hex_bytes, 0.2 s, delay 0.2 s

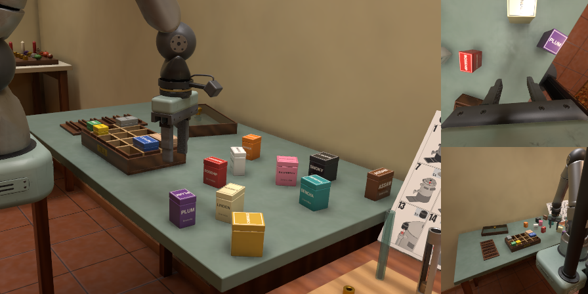R -81 306 909, 0 100 1, -41 1 -91, 50. Base. Camera 411, 1 31 95, 100 -4 0

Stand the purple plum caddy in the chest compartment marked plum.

9A294583D8147F6A6D8AF800800800
